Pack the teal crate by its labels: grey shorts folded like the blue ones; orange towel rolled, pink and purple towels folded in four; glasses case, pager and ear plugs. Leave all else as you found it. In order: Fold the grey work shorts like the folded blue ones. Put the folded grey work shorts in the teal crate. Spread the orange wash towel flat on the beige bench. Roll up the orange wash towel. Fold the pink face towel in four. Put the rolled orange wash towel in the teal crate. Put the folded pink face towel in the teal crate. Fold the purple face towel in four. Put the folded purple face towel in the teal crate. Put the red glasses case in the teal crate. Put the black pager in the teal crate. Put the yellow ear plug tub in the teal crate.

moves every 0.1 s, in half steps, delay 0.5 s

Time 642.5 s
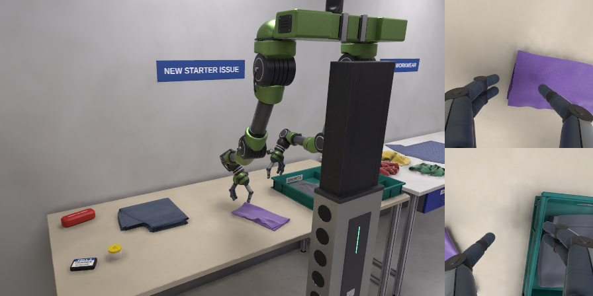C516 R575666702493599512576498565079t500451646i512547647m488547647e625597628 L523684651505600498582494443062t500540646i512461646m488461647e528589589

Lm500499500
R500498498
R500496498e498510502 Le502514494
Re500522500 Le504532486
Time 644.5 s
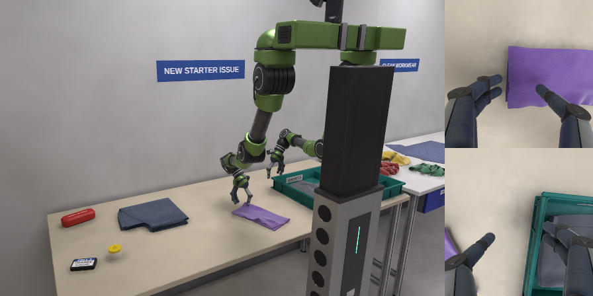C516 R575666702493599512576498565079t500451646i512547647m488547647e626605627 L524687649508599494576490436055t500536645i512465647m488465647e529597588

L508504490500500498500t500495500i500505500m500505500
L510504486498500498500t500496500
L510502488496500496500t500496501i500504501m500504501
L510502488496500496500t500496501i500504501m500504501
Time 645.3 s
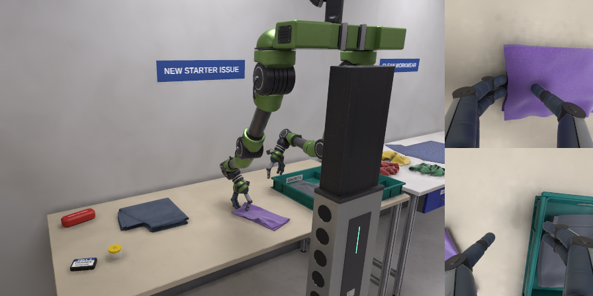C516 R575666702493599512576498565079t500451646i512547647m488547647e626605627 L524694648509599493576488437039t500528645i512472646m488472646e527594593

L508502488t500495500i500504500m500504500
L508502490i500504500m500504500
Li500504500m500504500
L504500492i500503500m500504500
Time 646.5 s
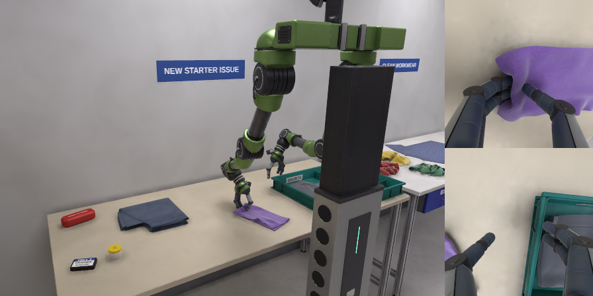C516 R575666702493599512576498565079t500451646i512547647m488547647e626605627 L527694646512599490576484437006t500510642i512487645m488486645e528595593

hold
L502498498502500502500
L504490494508500508500i500512495m500512496
L508480490513500516500
L512470486519500523500
L514464486521500525500
L517462483519500523500
L519464483517500521500t500485493
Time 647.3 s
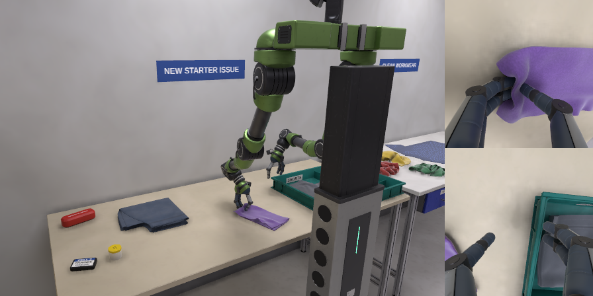C516 R575666702493599512576498565079t500451646i512547647m488547647e626605627 L527694646511599491576486437005t500510643i512488645m488487645e528596591

L521464481517502521500m500513495
L521464481517502519500
R500498498 L521464481517502519500i500513495
L521464479515502519500
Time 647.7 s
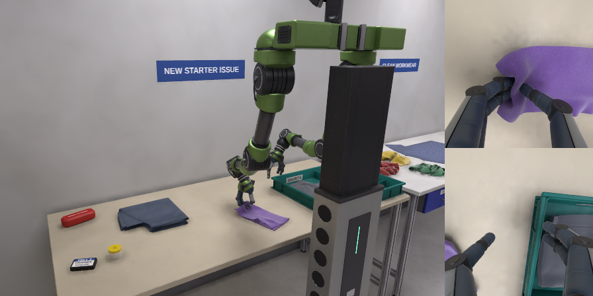C516 R575666702493599512576498565079t500451646i512547647m488547647e626605627 L529689644498600502577503436005t500509643i512488645m488487645e535604575

L525468477515502519500
L529472475515502517500
L531476473513502516500
L531476473513502516500
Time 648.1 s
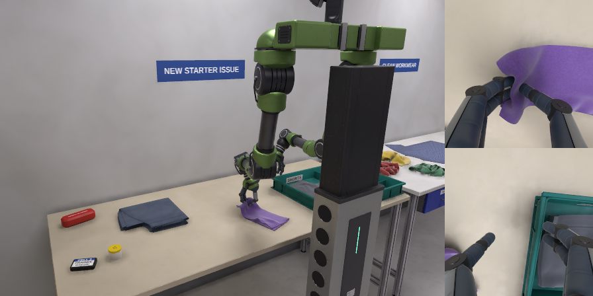C516 R575666702493599512576498565079t500451646i512547647m488547647e625605627 L532684642487599511575517436005t500509642i512488645m488486645e539608563

L531476471513502516500t500486493
L531476473514502514500
L523482479510502510500
hold
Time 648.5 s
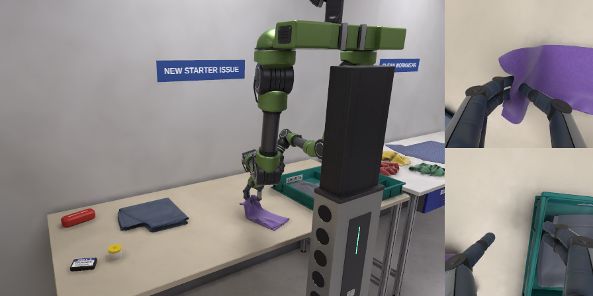C516 R575666702493599512576498565079t500451646i512547647m488547647e626605627 L535679639479596518573528437004t500508642i512487646m488486646e541609555

hold
hold
hold
hold
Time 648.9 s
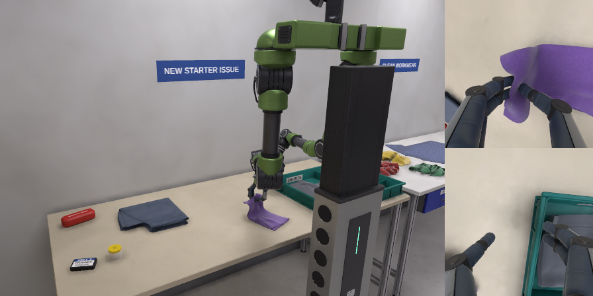C516 R575666702493599512576498565079t500451646i512547647m488547647e625605627 L540675634470592526569540439004t500508642i512487646m488486646e542610544

L515498484504502502500
L527496473506502506500
L537494463510504510500
L539492459510504510500
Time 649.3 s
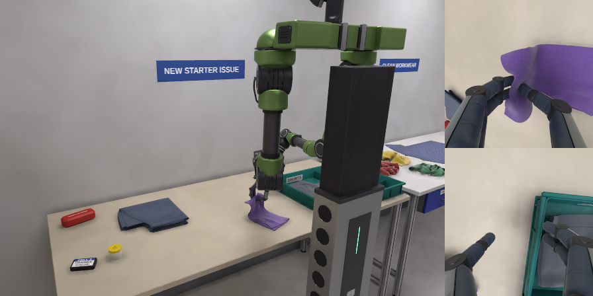C516 R575666702493599512576498565079t500451646i512547647m488547647e625605627 L541675634469591527568541439004t500508642i512487646m488486646e542610543

L541492457510504510500
L541496457510504510500
L541506457510506508500m500514494
L541518461508506508500
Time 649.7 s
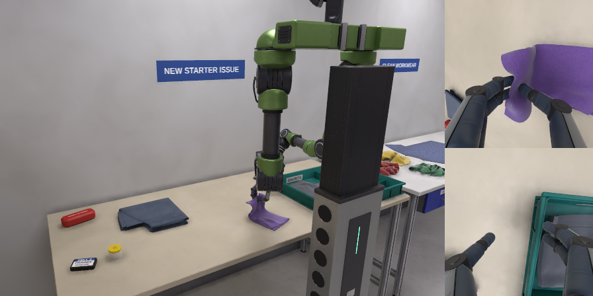C516 R575666702493599512576498565079t500451646i512547647m488547647e625605627 L543674632468590529567543440004t500508642i512487646m488486646e542610541

L541528461508506506500
L541532463506506506500
L535532465506506504500
L529532473
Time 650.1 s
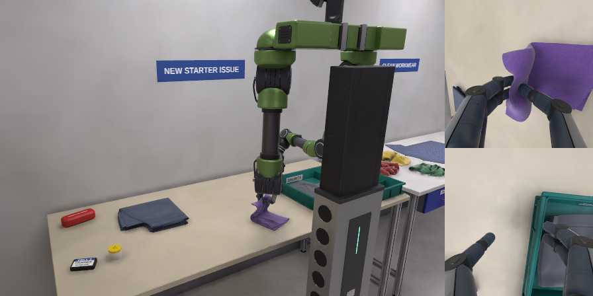C516 R575666702493599512576498565079t500451646i512547647m488547647e625605627 L550673625463586534563550441004t500507642i512487646m488486646e540609534

L525530477504504502500
L521530479502504502500
L515520484
hold
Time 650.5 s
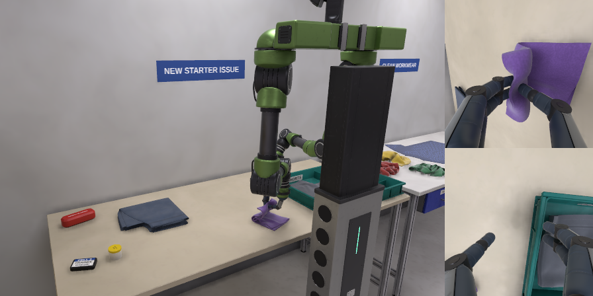C516 R575666702493599512576498565079t500451646i512547647m488547647e625605628 L556678620461583539559555441004t500507642i512487646m488486646e537609529

hold
hold
hold
hold
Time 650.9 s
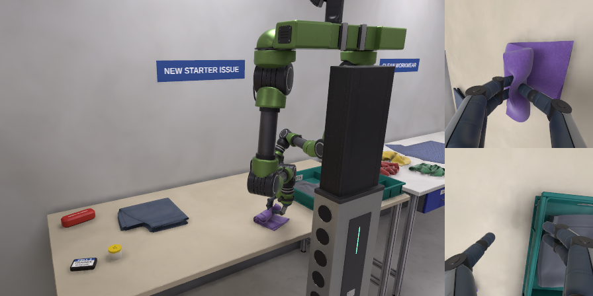C516 R575666702493599512576498565079t500451646i512547647m488547647e625605628 L560683616460582541556557441004t500507642i512487646m488486646e534608528

L504502496506500506500
L506502494512498510500
L510504492516498515500
L510504492517498517500
L510504492519498517500
L510504492519498517500
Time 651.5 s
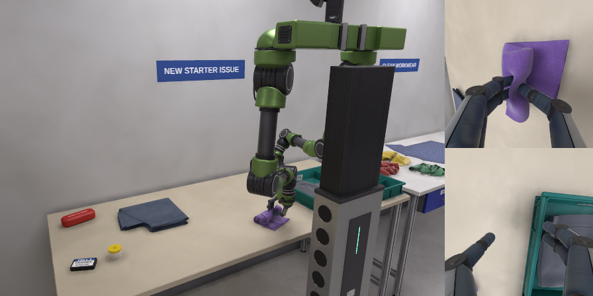C516 R575666702493599512576498565079t500451646i512547647m488547647e625605628 L561684616460582542556557440004t500507642i512487646m488486646e534608528

L510504492517498517500
L510506492517498517500
L508506492517498519500i500515493
L508504492517498517500
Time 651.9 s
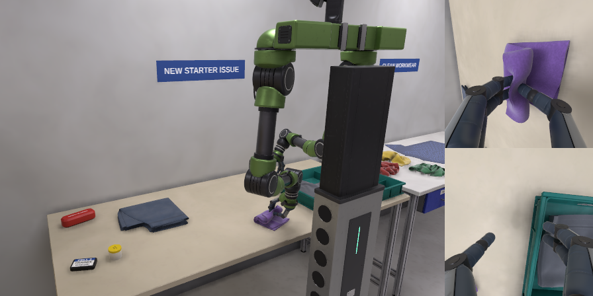C516 R575666702493599512576498565079t500451646i512547647m488547647e625605628 L562684615454575547552566446004t500507641i512486646m488486646e533608529

L506502494
L504500494508500506500
L502500496
hold
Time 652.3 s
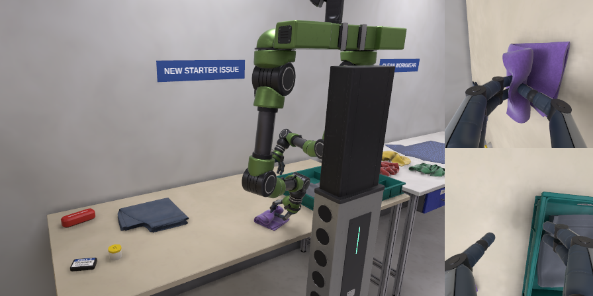C516 R575666702493599512576498565079t500451646i512547647m488547647e625605628 L563685614446565554546576454004t500506641i512486646m488486646e531608530

hold
hold
L500498498492500494500
L500498498486500486500t500488495
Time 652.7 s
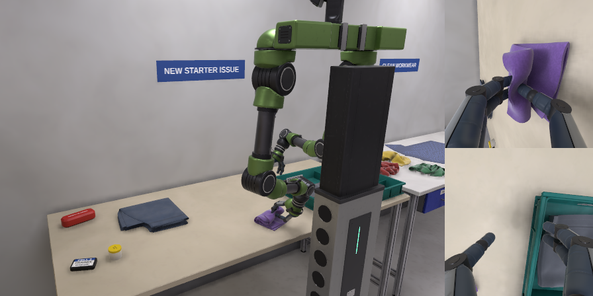C516 R575666702493599512576498565079t500451646i512547647m488547647e625605628 L564685613442558558541582460003t500506641i512486646m488486646e531608533

L500496498481500481500t500493498i500511495m500511496
L500496498479500479500t500505502i500502498m500502499
L502496498479500477500t500513504i500496500m500496500
L502496498479500477500t500512503i500495500
L502498496481500479500t500515503i500490501m500491501
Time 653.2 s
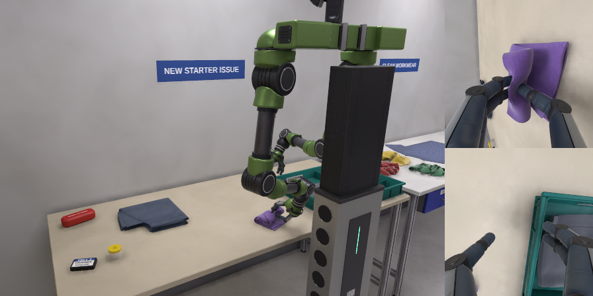C516 R575666702493599512576498565079t500451646i512547647m488547647e625605628 L564685613444561556543579457003t500506641i512486646m488486646e531608532

L504500494481500479500t500507501i500495501m500495501
L506502494481500479500t500507500i500493500m500492500
L508502494481500479500t500502500i500496500m500496500
L508504492481500481500t500506500i500492500m500493500
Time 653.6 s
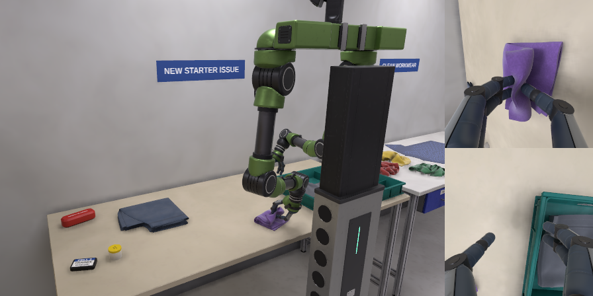C516 R575666702493599512576498565079t500451646i512547647m488547647e625605628 L564685613451572549551569449013t500515644i512485646m488484646e531608530

L508504490481500481500t500503500i500496500m500497500
L510508488481500481500t500508500i500492500m500492500
L510510486483500481500t500503500i500497500m500497500
L512514486485500483500t500508500i500492500m500491500
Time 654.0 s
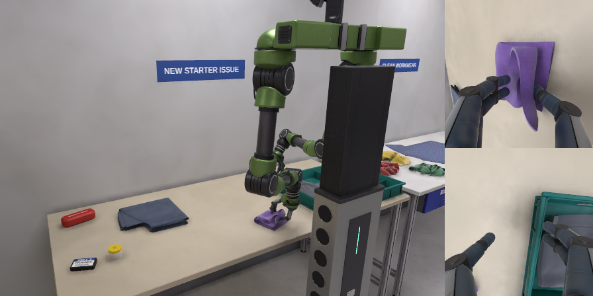C516 R575666702493599512576498565079t500451646i512547647m488547647e625605628 L565686612461583539559555441033t500526646i512476647m488475647e533608529

L515514484484500485500
L517512483488500488500
L519512481490500490500t500503500i500497500
L521512479492500492500
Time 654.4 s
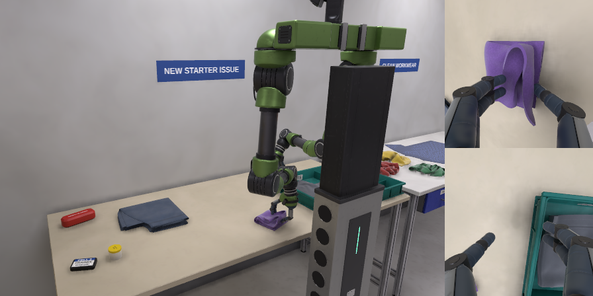C516 R575666702493599512576498565079t500451646i512547647m488547647e625605628 L567687610470591530564542436046t500532646i512469647m488469647e535609530

L521510479494500494500
L523508477494500496500
L523506473496500496500
L525506473496500496500
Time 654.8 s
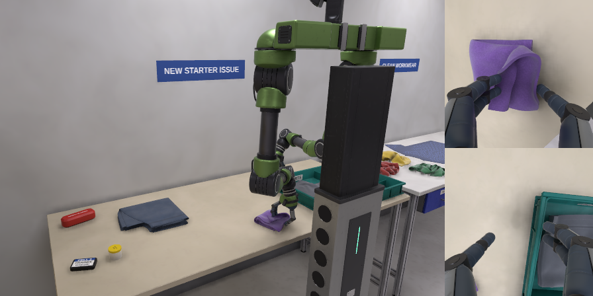C516 R575666702493599512576498565079t500451646i512547647m488547647e625605628 L569689608477594523567533434057t500538646i512464647m488463647e536609531

L525504473t500499500i500501500
L525502475496500496500
L525498475m500501500
L525496475
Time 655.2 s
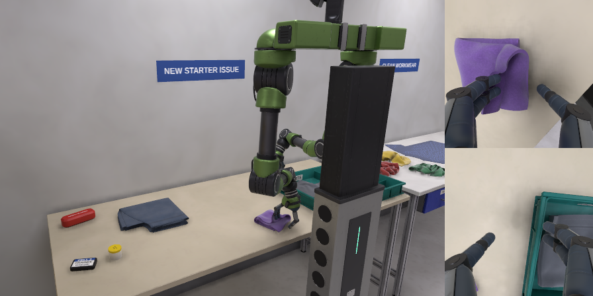C516 R575666702493599512576498565079t500451646i512547647m488547647e625605628 L573691605480596520568529432059t500539646i512462647m488463647e536609531

L523490477498500498500
L515472484502500500500t500495499i500504500m500503500
L506452494504498502500t500497500i500503500m500502500
L500436498506500506500t500493499i500505499m500505499
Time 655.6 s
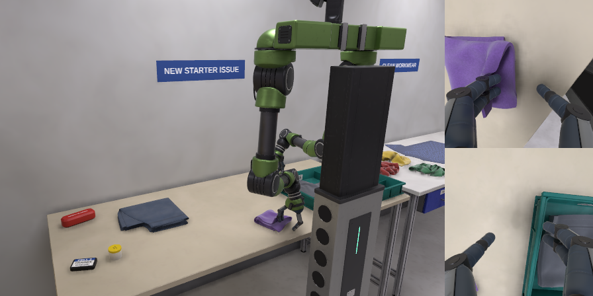C516 R575666702493599512576498565079t500451646i512547647m488547647e625605628 L577691600482597518569526432058t500538646i512463647m488463647e535609530

L496432502506500506500t500501500i500501500m500501500
L496450502t500501500i500499500
L498472500
L500488498502500502500t500501500i500499500
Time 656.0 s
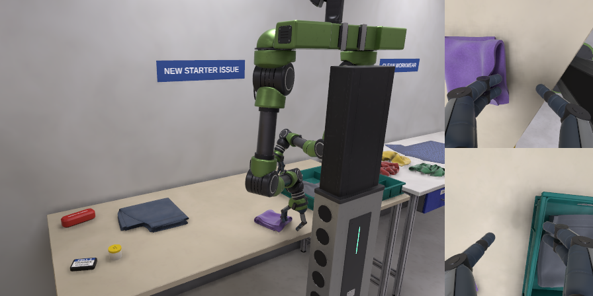C516 R575666702493599512576498565079t500451646i512547647m488547647e625605628 L580689598482597518569525432054t500536646i512465647m488464647e533608530

hold
hold
L500500498
R500494498 L500496498
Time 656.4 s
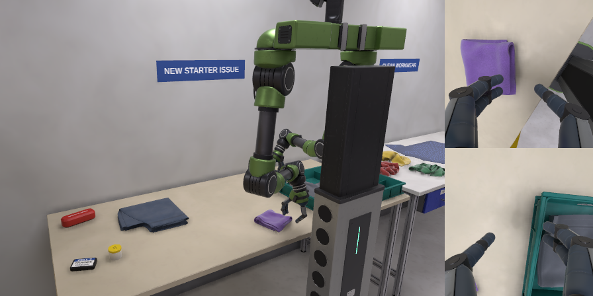C516 R575666702493599512576498565079t500451646i512547647m488547647e625605628 L579679598480596521568529433052t500535645i512466647m488466647e532608527

R500480498e500482502 L500482498e502484502
R500464498e500466502 L500466498e502466502
R500454498e500452502 L500454498e502454502
R502458498e500456502 L500458498e502456502
R502472498e500470502 L500472498e502470502
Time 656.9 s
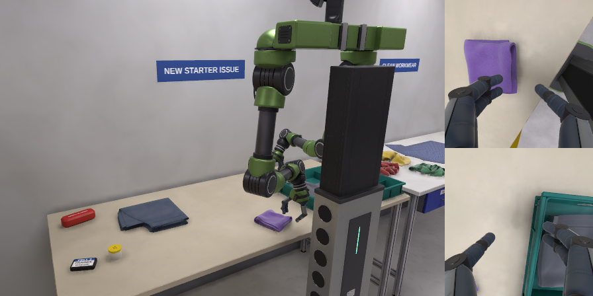C516 R575666702493599512576498565079t500451646i512547647m488547647e625605628 L579679598479595521568530433053t500535645i512466647m488466647e531608527

hold
R500494498
hold
hold
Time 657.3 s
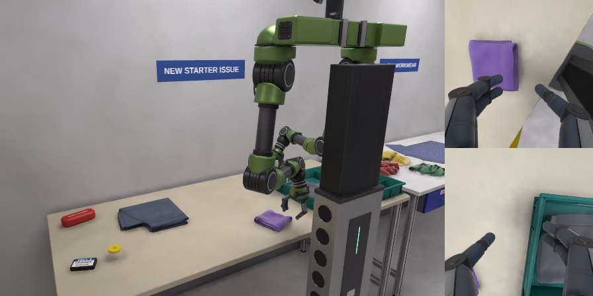C516 R575661702493599512576498565079t500451646i512547647m488547647e625599628 L579673598479595521568530433053t500535645i512466647m488466647e531602527

L477506521494498494500
L457514545488498488500
L438522564485498483500
L432524572483498481500t500499500i500501500m500501500
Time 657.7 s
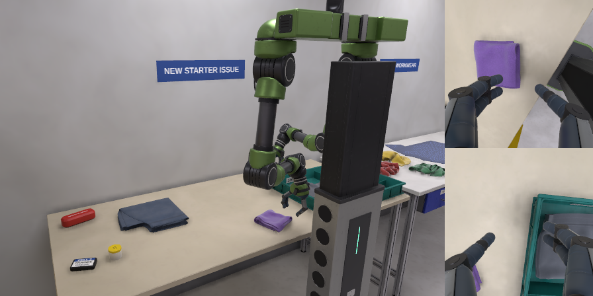C516 R575659702493599512576498565079t500451646i512547647m488547647e625597628 L579671598479595521568530433053t500535645i512466647m488466647e531600527

L428524574483498481500
L428524574483498481500
L428524572483498483500
L428524572483498483500t500499500i500501500m500501500
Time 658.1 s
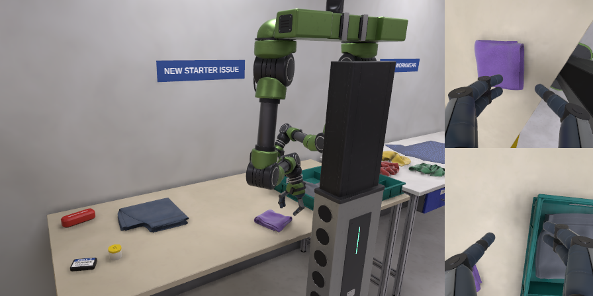C516 R575658702493599512576498565079t500451646i512547647m488547647e625597628 L575672602483597517569525432053t500535645i512466647m488466647e534600528

L428524572481498483500
L430522570483498483500
L448514550488498488500
hold
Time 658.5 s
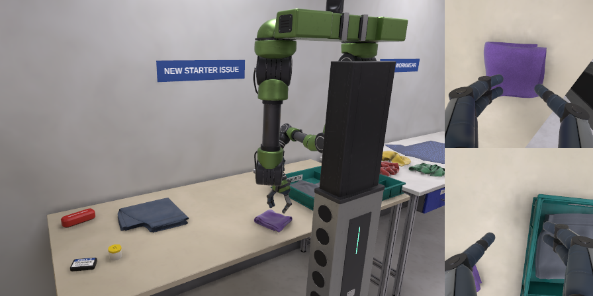C516 R575658702493599512576498565079t500451646i512547647m488547647e625597628 L564677614493600507572510431051t500535645i512466647m488466647e541602537

L490502508498500498500
hold
hold
hold
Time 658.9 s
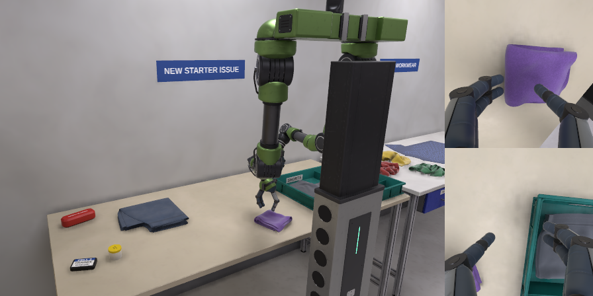C516 R575658702493599512576498565079t500451646i512547647m488547647e625597627 L552681627504600496573494432050t500534645i512467647m488467647e541601558

L502510496496500496500t500502500i500498500m500498500
L504522492492500492500t500504500i500496500m500496500
L506532490488500488500
L506534488488500488500
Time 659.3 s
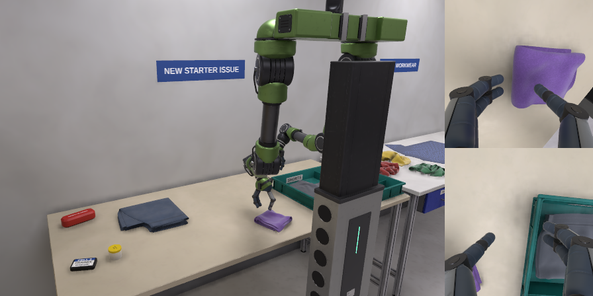C516 R575658702493599512576498565079t500451646i512547647m488547647e626597627 L551682628505600495573493432050t500534645i512467647m488467647e541600561

L504534492488500488500i500499500
L502534494490500490500
L500532498492500490500
L500530496492500492500t500496500i500504500m500504500
